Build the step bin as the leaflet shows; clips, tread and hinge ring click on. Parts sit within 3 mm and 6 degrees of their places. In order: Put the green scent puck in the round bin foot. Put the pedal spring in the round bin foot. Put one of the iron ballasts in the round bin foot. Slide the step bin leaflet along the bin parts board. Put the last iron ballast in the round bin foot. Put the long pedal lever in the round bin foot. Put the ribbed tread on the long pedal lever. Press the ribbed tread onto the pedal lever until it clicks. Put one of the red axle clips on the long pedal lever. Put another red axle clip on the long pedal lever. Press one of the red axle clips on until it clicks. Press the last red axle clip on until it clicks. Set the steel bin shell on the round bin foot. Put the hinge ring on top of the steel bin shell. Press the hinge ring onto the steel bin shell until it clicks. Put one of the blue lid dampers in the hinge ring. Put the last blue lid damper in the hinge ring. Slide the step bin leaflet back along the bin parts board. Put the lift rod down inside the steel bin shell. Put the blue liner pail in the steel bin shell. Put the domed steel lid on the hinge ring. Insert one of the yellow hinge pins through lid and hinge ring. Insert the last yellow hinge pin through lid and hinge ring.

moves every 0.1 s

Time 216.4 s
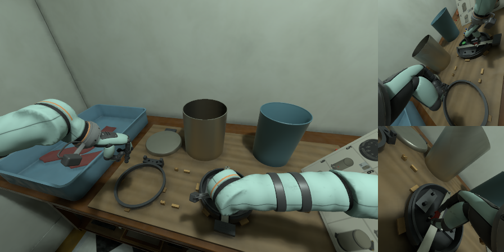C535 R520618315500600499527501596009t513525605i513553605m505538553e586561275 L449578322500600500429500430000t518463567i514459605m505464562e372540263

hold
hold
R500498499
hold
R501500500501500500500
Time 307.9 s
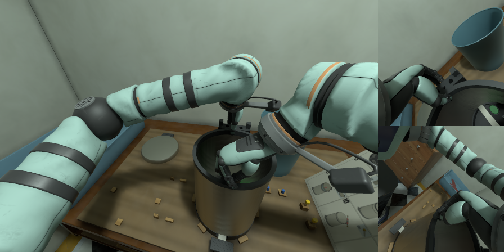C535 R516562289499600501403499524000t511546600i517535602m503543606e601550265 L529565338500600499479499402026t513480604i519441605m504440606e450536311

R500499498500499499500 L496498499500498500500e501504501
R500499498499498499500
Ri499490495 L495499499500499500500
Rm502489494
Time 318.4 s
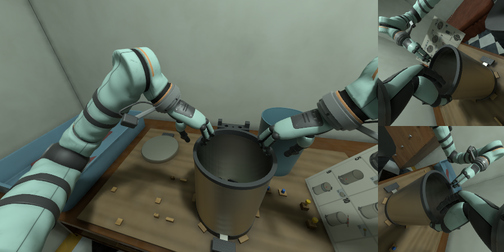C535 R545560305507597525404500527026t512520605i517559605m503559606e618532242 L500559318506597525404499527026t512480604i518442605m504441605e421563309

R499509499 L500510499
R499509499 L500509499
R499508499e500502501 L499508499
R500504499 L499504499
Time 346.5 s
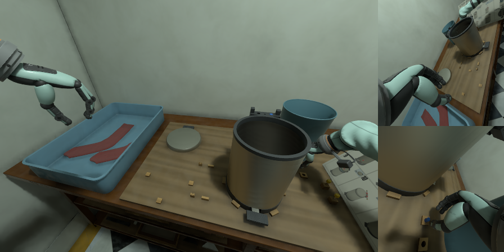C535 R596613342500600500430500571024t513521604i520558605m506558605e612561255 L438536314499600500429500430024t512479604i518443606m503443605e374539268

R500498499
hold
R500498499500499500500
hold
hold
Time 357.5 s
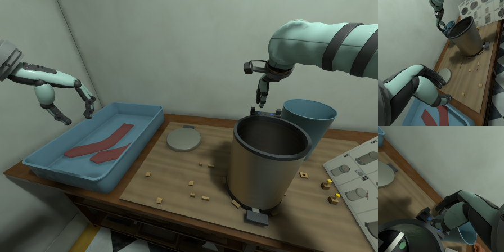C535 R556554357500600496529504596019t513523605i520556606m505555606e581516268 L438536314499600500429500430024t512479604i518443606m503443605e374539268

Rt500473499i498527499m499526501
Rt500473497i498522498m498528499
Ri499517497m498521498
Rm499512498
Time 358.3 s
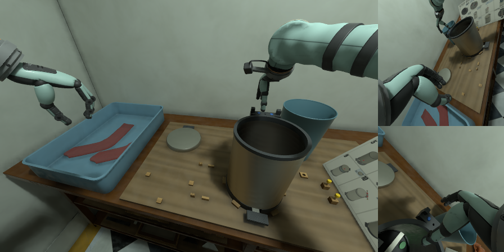C535 R556554357500600496529504596081t513490603i518589604m504589605e581516268 L438536314500600500429500430024t512479604i518443606m503443605e374539268

B500491500
B500484500
B500477500
B500470499
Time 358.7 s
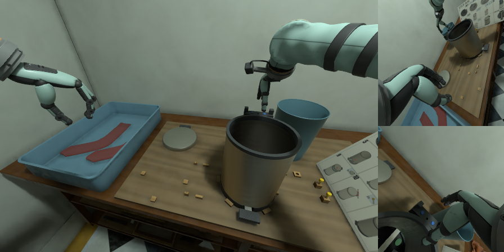C535 R557554357500600496529504596081t513490603i518589604m504589605e581516268 L439536314500600500429500430024t512479604i518443606m503443605e374539268

B500463499
B500457499
B500452499
B500448499
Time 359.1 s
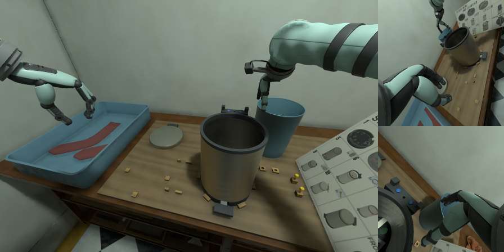C535 R557554357500600496529504596081t513490603i518589604m504589605e579516269 L438536314500600500429500430024t512479604i518443606m503443605e372539269

B500443499
B500439499
B500436499
B500434499
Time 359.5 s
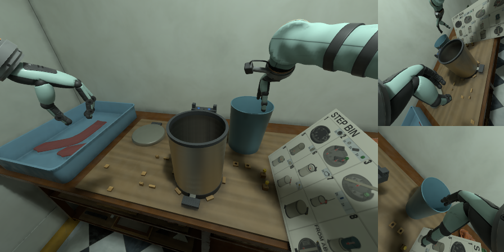C535 R557554357500600496529504596081t513490603i518589604m504589605e578516269 L438536314500600500429500430024t512479604i518443606m503443605e371539269

B500431498
B500430498
B499430499
B499430499
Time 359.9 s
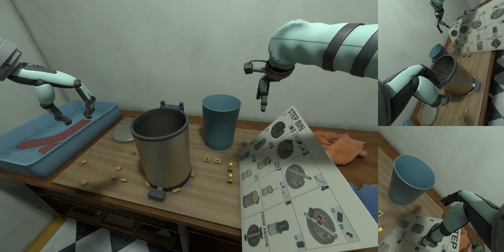C535 R556554357500600495529504596081t513490603i518589604m504589605e577516269 L438536314499600500429500430024t512479604i518443606m503443605e370539269

B500431499
B500432499
B500435499
B500438498
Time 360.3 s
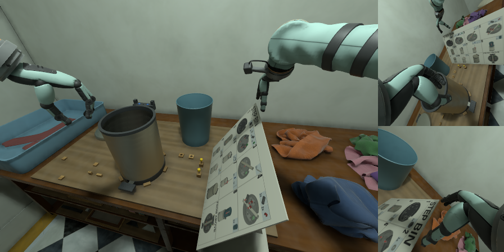C535 R556554357500600496529504596081t513490603i518589604m504589605e577516269 L438536314499600500429500430024t512479604i518443606m503443605e370539269

B500441498
B500446499
B500451500
B500456499
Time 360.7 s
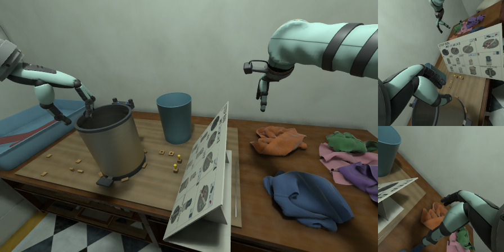C535 R556554357500600496529504596081t513490603i518589604m504589605e580516268 L438536314499600500429500430024t512479604i518443606m503443605e373539268

B500462499
B500468499
B500474500
B500481500
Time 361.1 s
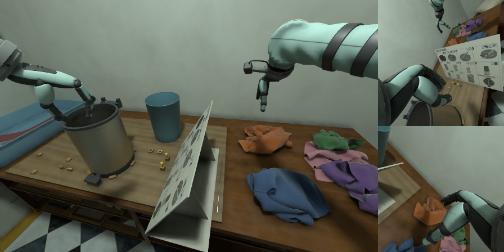C535 R556554357500600496529504596081t513490603i518589604m504589605e579516269 L438536314499600500429500430024t512479604i518443606m503443605e372539269

B500489500
B500495500
hold
hold
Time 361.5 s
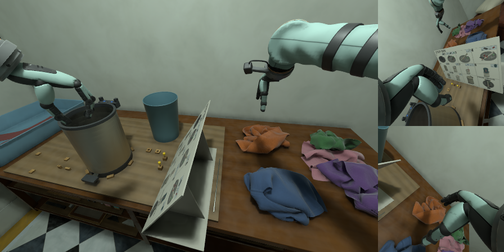C535 R556554357500600496529504596081t513490603i518589604m504589605e581516268 L438536314499600500429500430024t512479604i518443606m503443605e374539268

hold
hold
hold
R493506485502500505500t500510501i500495501m500495500
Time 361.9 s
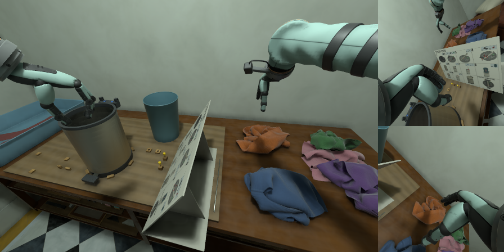C535 R556554356499600496529504596081t513490603i518589604m504589605e581516268 L438536314499600500429500430024t512479604i518443606m503443605e374539268

R482514471503500509500t500515501i500490501m500490500
R477517464504499512500t500515501i500488501m500488500
R475518461504499513500t500513500i500489500m500488500
R474520461503500513500t500513500i500490500m500488500
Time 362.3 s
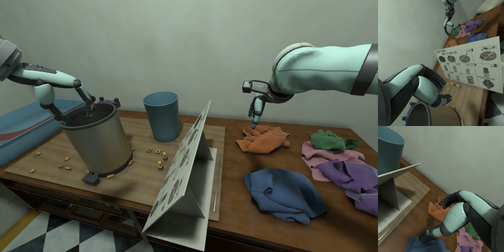C535 R544563341482598503528502596055t513507604i518575606m504576605e593514261 L438536314500600500429500430024t512479604i518443606m503443605e374539268

R474521462503500514500t500507500i500490500m500488500
R473521462504499514500t500507500i500490500m500489500
R472521462504499513500i499500500m500500499
R472520462503499514500t500506500i500500499m500501500
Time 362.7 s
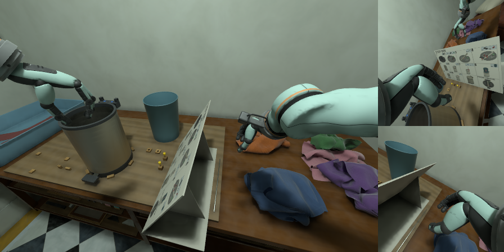C535 R531572326463592509527501596039t513515604i518567606m504566605e600516256 L438536314500600500429500430024t512479604i518443606m503443605e374539268

R472520463503499514500t500501500i500497500m500497500
R471521464504499513500t500501500i500494500m500496500e504514505
R470522466504499513500t500499500i500498500m500498500
R469523467503499513500t500501500i500499500m500499500
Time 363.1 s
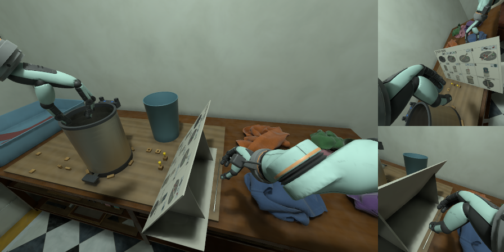C535 R519581313447584513526501597034t513517605i518563606m504564605e603522258 L438536314500600500429500430024t512479604i518443606m503443605e374539268

R469523469503499513500t500499500m500499500
R469524477503499513500i500499500e496554521
R471524485503500512500e495570519
R478521494503500509500e495564511
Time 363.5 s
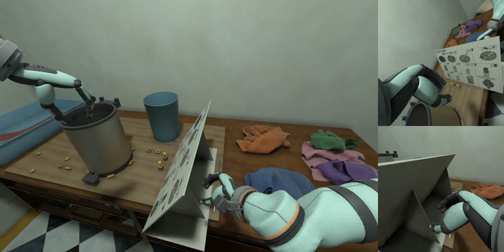C535 R504593302432571517525501597035t513516605i518563605m504563605e601545266 L438536314500600500429500430024t512479604i518443606m503443605e374539268

R485516500502500507500e495548504
R493508500e498526501
R498502499501500501500
hold
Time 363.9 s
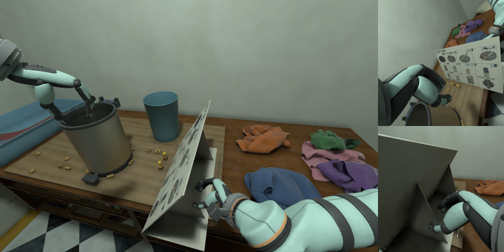C535 R500596303429568518525500597035t513516605i518563605m504563605e599558268 L438536314500600500429500430024t512479604i518443606m503443605e374539268

R501498499
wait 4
R501499499
hold
R501498499
R501498499
R499501500
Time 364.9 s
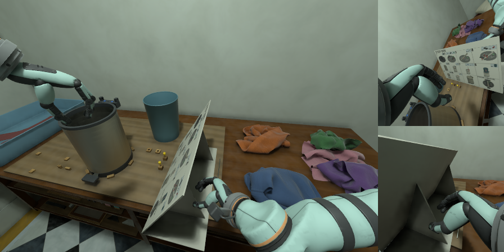C535 R501596303429568518525500597035t513516605i518563605m504563605e599558268 L438536314500600500429500430024t512479604i518443606m503443605e374539268

R495505501e496512501
R493508501e494518502
R493509501e493518502
R493509501e493518501
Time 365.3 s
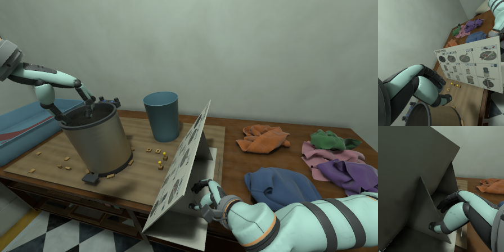C535 R497600304429568518524500597035t513516605i518563605m504563605e597564268 L438536314500600500429500430024t512479604i518443606m503443605e374539268

R493508502e494517500
R495506500e495513500
Re498507500
R500499499
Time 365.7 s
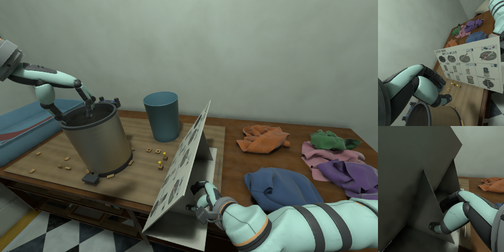C535 R496603305429568518525500597035t513516605i518563605m504563605e595569269 L438536314500600500429500430024t512479604i518443606m503443605e374539268

hold
hold
Rt500505500i500495500m500495500
hold
Rt500505500i500494500m500495500
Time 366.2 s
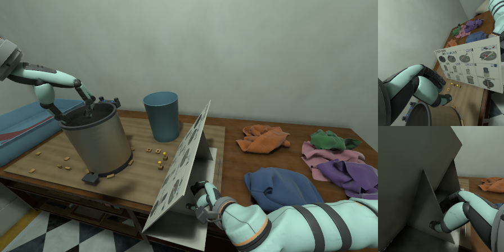C535 R496603305429568518525500597027t513520605i518559605m504559605e595570269 L438536314500600500429500430024t512479604i518443606m503443605e374539268

Rt500505500i500494500m500495500
Rt500504500i500494500m500495500
Rt500504500i500494500m500495500
Rt500504500i500494500m500495500
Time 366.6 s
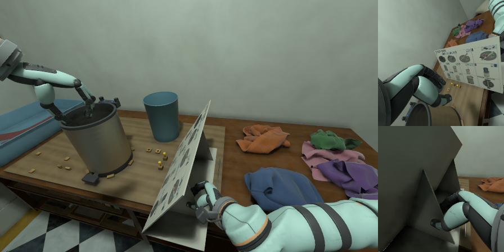C535 R496603305429568518525500597018t513523605i518553606m504554605e595570269 L438536314500600500429500430024t512479604i518443606m503443605e374539268

Rt500505500i500494500m500495500
Rt500505500i500494500m500495500
Rt500505500i500494500m500495500
Rt500505500i500494500m500495500
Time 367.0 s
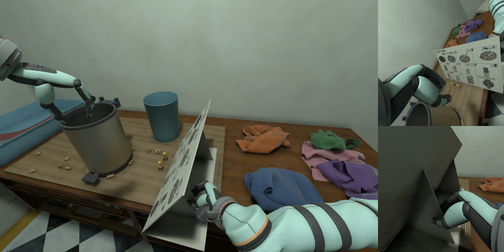C535 R496603305429568518525500597006t513529605i518546606m504548605e595570269 L438536314500600500429500430024t512479604i518443606m503443605e374539268

Rt500505500i500498499m500495500
Rt500505500i500499499m500495500
Rt500503500i500499499m500498500
Rt500507498i500493498m500499499
Rt501512495i499490496m500498497
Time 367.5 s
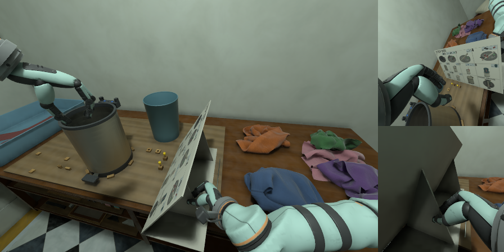C535 R496603305429568518525500597000t513531605i518543606m504544606e595569269 L438536314500600500429500430024t512479604i518443606m503443605e374539268

Rt501515493i499489495m500496497
hold
Rm500497499
Rt501514495
Ri497490496
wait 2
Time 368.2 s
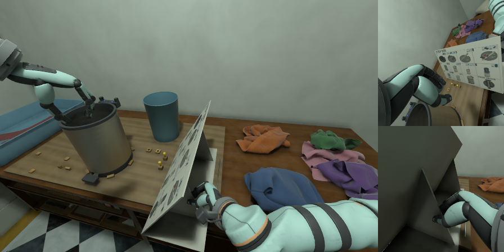C535 R496603305429568518525500597000t513532604i519542606m504543605e595570269 L438536314500600500429500430024t512479604i518443606m503443605e374539268

R501498507e500505498
R501498514e500509497
R501498517t502515495m500498499e499505499
R501498517
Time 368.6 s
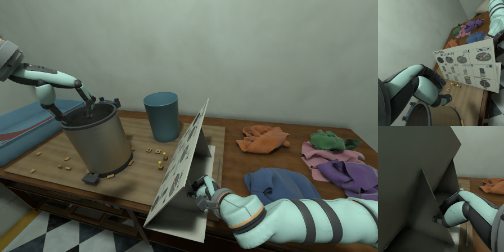C535 R496603311429568518525500597000t513532605i519542605m504543605e594572268 L438536314499600500429500430024t512479604i518443606m503443605e374539268

R501498516
R501498514
R501498508
hold
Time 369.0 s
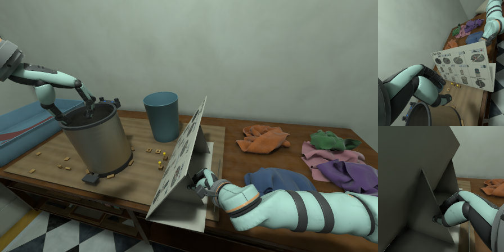C535 R496603317429568518525500597000t513532605i519542606m503544605e594571269 L438536314500600500429500430024t512479604i518443606m503443605e374539268

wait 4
R500498498
hold
hold
hold
R500498500500502500500t502515494i497489495
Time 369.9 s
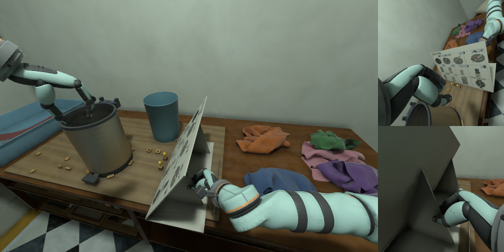C535 R496603317429568518525500597000t513532605i519542606m503544605e593571269 L438536314500600500429500430024t512479604i518443606m503443605e374539268

R500498501500504500500
R501498501500505500500
R501498502501505500500i501490496e495509500
R501499505500504500500
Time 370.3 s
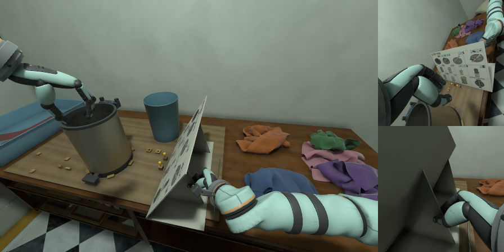C535 R496603318430568524532500595000t511532604i516542605m503544605e592573269 L438536314500600500429500430024t512479604i518443606m503443605e374539268

R501499508500504500500e495510500
R501498510
R501498509500502500500
R501498505
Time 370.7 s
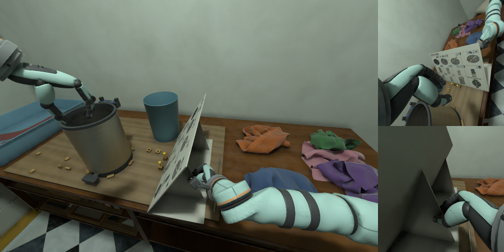C535 R496603322431568526535500594000t512532604i518542605m503545605e589575270 L438536314500600500429500430024t512479604i518443606m503443605e374539268

hold
hold
hold
R500498501501499500500
R500498503501498500500
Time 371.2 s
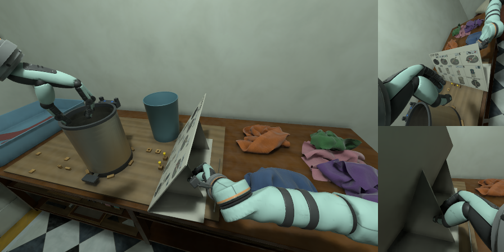C535 R496603323431568526535500594000t512532604i518542606m503545605e589575270 L438536314500600500429500430024t512479604i518443606m503443605e374539268

R500498504500497500500
R501498504500497501500
R501498504500497501500
R501498503500497500500t504515494i498489495
